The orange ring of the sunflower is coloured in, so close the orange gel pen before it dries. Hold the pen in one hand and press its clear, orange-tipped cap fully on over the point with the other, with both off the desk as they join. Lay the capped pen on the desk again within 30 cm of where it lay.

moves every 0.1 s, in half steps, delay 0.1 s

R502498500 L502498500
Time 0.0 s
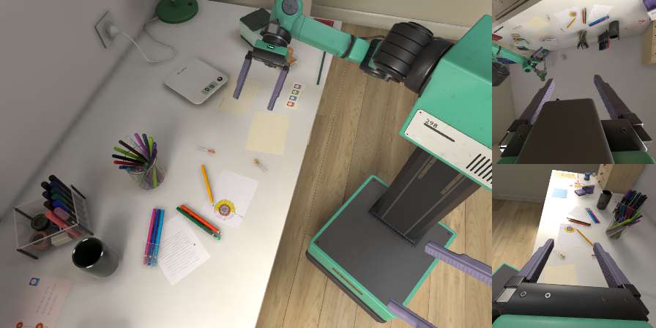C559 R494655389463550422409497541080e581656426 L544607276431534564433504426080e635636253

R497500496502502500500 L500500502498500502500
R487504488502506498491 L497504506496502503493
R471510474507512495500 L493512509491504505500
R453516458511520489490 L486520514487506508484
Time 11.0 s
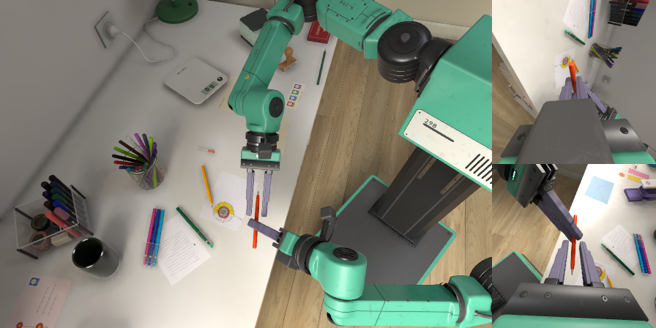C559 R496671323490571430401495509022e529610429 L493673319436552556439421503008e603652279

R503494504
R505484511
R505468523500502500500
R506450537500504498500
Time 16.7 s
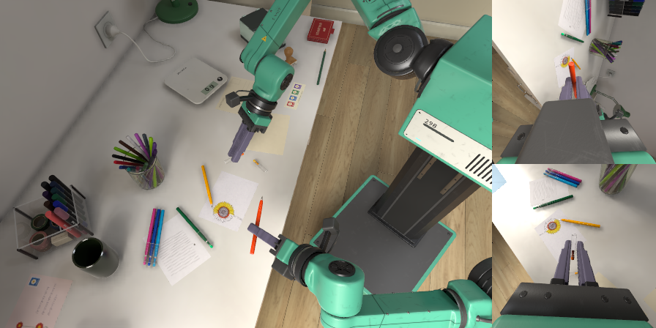C559 R482678364456579458455521587011e546590435 L494670314441554560441421513008e600648278

R550478450485448492500
R557474445483442490500
R557474445483440490500
R553476446483440492500
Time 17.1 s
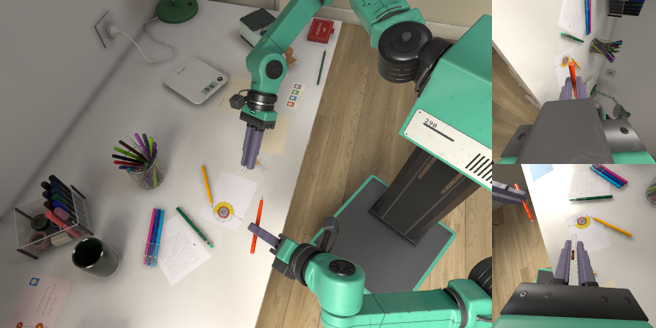C559 R492673354481576437429534562011e551603441 L494670315441554560441421513008e600649278

R540480453485444492500
R527486461487452492500
R513492473491466495500
R504496484494480497500
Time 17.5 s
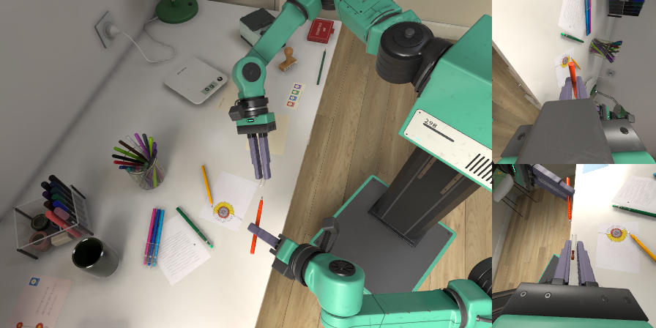C559 R501669344515568428414544524011e541610437 L494670315441554560441421513008e600649278

hold
R502498498
hold
hold
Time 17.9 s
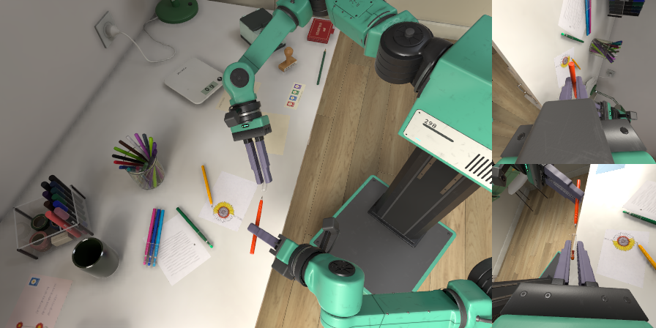C559 R501669342522566428413546515011e537611435 L494670315441554560441421513008e600649278

R500500496
R499498492
R497498488498500500500
R498498486
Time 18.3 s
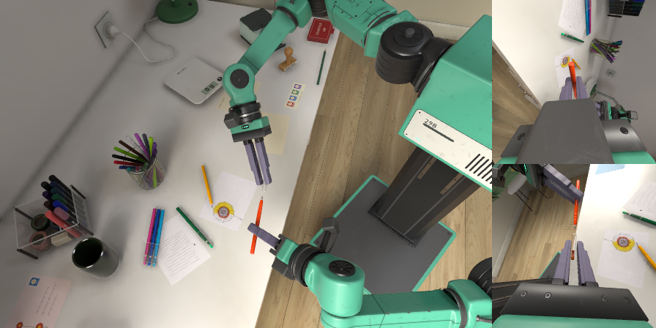C559 R500669341522566428413546515011e536611435 L494670315441554560441421513008e600649278

R498498480
R499496476
R497496471
R496498469
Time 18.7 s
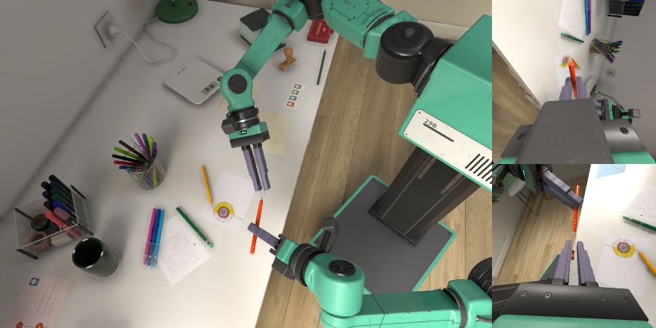C559 R500669337522565427413546515011e533612433 L494670315441554560441421513008e600649278

R495498471
R497498475
R498496482
R500496486
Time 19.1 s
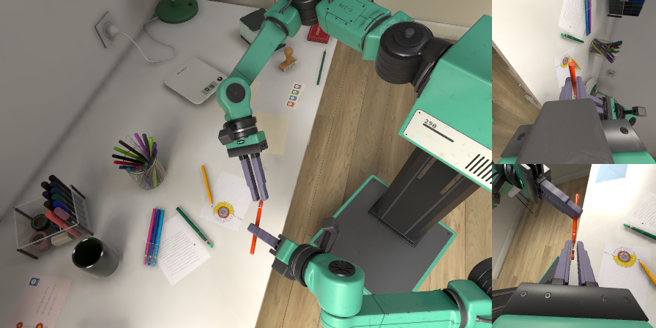C559 R498669330522565428413546515011e529613429 L494670314441554560441421513008e600649278

R501496488498502502500 L505498507502502500500
R501496488 L504498513502504500500
R500494486496502501500 L506498519
R500494484 L507498525502506500500
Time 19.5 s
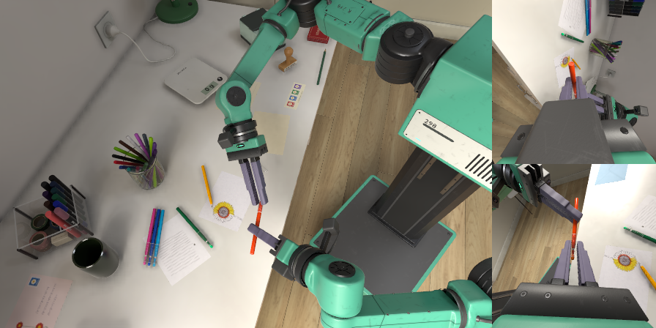C559 R498669328522565427413546516011e528613428 L494670314441554560441421513008e600649278

R500494482 L509498527
R500492482494504501500 L509498527504506499500
R500494486496502501500 L507498521
R499496490 L506498515502504500500
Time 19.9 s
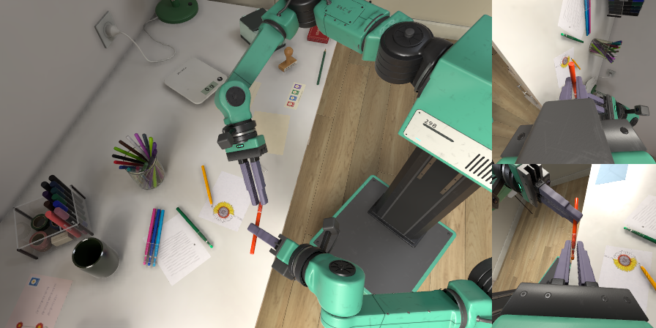C559 R498668328522565428413546516011e528613428 L494670315441554560441421513008e601649278

R499498492 L504500513502502500500
hold
hold
hold
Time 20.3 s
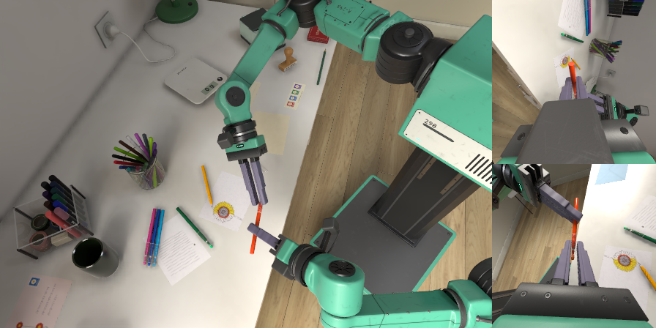C559 R498669328522565427413546515011e528613428 L494670315441554560441420513008e600649278

R502496496500502500500 L505498505502502500500
R502498500 L504498500500500500500
L502498498
L502498498
R502498500500500500500
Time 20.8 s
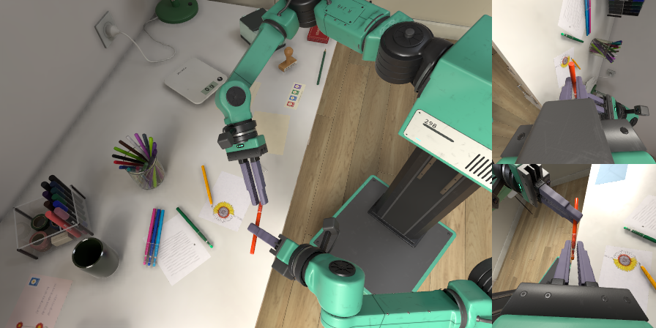C559 R498669328522565427413546516011e528613428 L494670315441554560441421514008e600648278

hold
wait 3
L504498499500500500525
hold
hold
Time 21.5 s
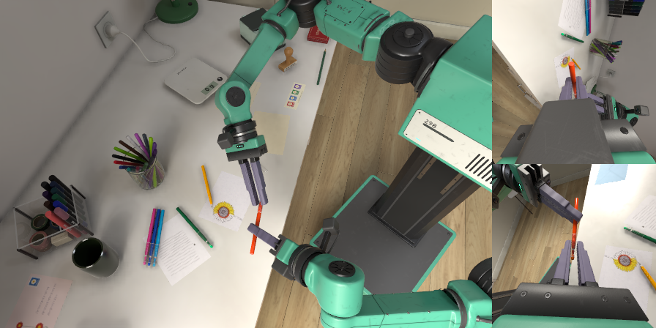C559 R498669328522565427413546515011e528613428 L494670314441554560441421514010e600648278

hold
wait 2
L506494499
L513490496
R500504500501500504500 L522480487
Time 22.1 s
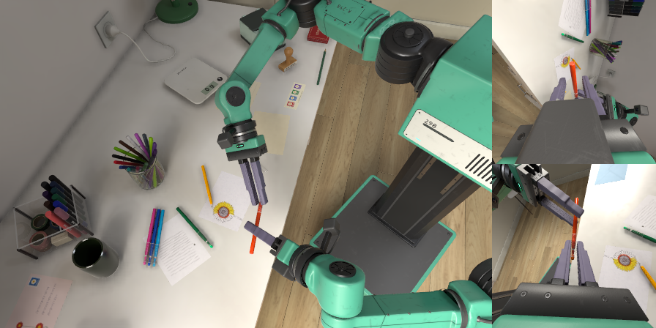C559 R498669328522565427413546516011e528613428 L494669314441554560441421514033e601649277

R498516500504502513500 L535470476
R492538497509508525500 L543464459
R484560496515512538500 L542462439502500500500
R478574497518514547500 L533466429e521492476
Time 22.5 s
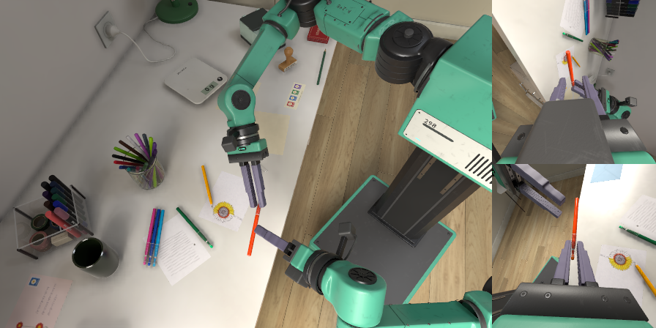C559 R497673328513569429409537519011e528613429 L500664309441554560441421514033e606649272

R478580497518514547500 L524474434e512490483
R482572498513512538500 L516482448
R492558499507506523500 L510488465
R498542502 L506492481
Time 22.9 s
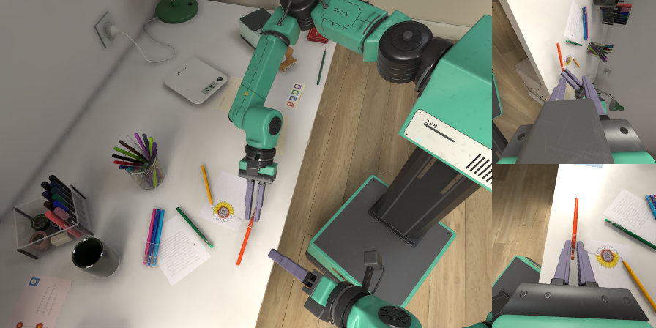C559 R492690327483577438405504531011e525614426 L506658295441554560441420513033e610647267

R500526502 L505496493
R502514502
hold
hold
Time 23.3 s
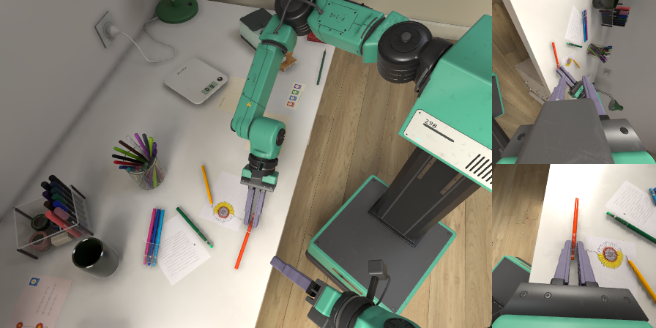C559 R491697327480576439405500532011e523615423 L507657292441554560441420513033e611646267

hold
R502500500502500500511
hold
hold
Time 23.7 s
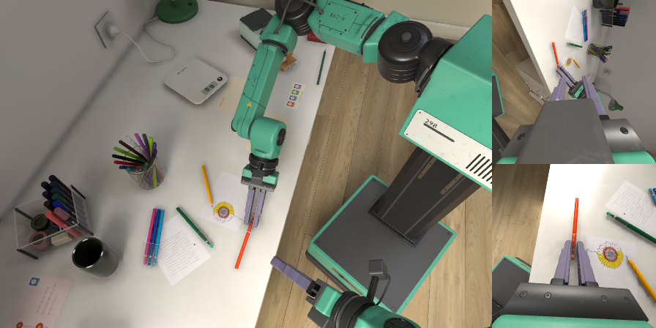C559 R491697327479576439405500532011e523615423 L507658292441554560441420513033e610646267

hold
R502498500
R502490500
R502476500
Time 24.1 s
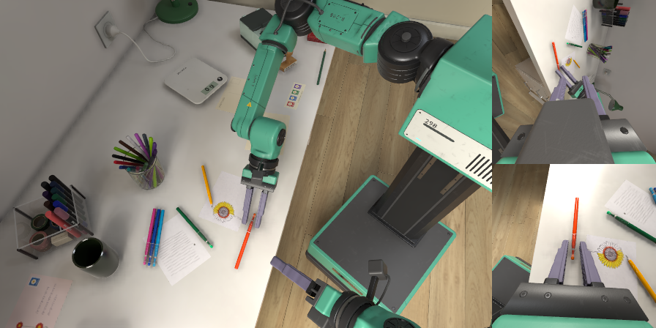C559 R492697327480577439405500532022e523615423 L507658292441554560441420513033e610646267

R505454507
R508436515
R509430521e534486532
R511432524500500500523e538490535
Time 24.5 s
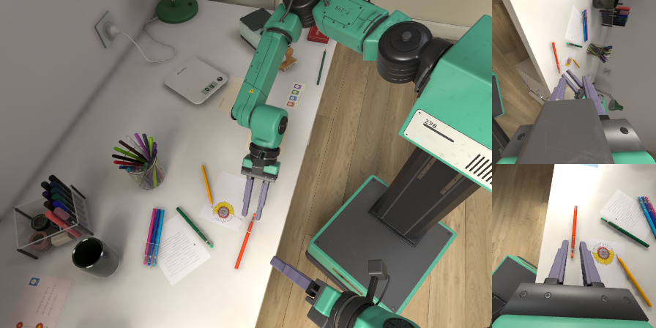C559 R492686329479577439405500532022e527613427 L507658292441554560441420513033e610646267

R510446519
R508466513
R505486505
hold
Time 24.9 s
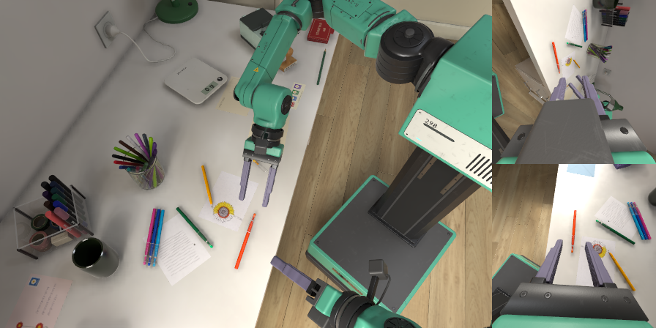C559 R494677333479577439405499532045e534611433 L507658292441554560441420513033e610646267

hold
R502498500
hold
hold
